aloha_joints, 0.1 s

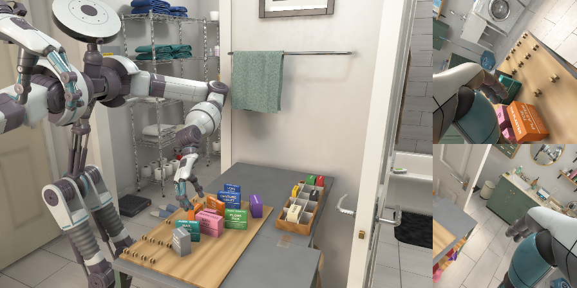R joints 3 77 65 119 90 -107 19, 405 -563 1390, 0 0 -100, 100 0 0, 119, tips 21 -14 152, 30 130 154, 6 130 155. L joints 94 39 -105 126 42 -41 3, 515 -66 930, 42 -2 -91, 7 100 1, 85, tips 21 -5 153, 34 -111 155, 10 -111 155. Torso joints 526. Base. Camera 951 -1081 1490, -31 90 -29, 95 32 -1
[1.647, 0.673, -1.836, 2.197, 0.727, -0.713, 0.052, 0.72, 0.021, -0.005, 0.153, 0.034, -0.111, 0.155, 0.010, -0.111, 0.155, 0.056, 1.351, 1.136, 2.083, 1.572, -1.861, 0.327, 1.00, 0.021, -0.014, 0.152, 0.030, 0.130, 0.154, 0.006, 0.130, 0.155, 0.526, 0.000, 0.000, 0.000]

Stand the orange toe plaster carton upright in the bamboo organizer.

[1.643, 0.671, -1.838, 2.194, 0.728, -0.707, 0.048, 0.72, 0.021, -0.005, 0.153, 0.034, -0.110, 0.155, 0.010, -0.111, 0.155, 0.056, 1.351, 1.137, 2.083, 1.573, -1.861, 0.327, 1.00, 0.021, -0.014, 0.152, 0.030, 0.130, 0.154, 0.006, 0.130, 0.155, 0.526, 0.000, 0.000, 0.000]
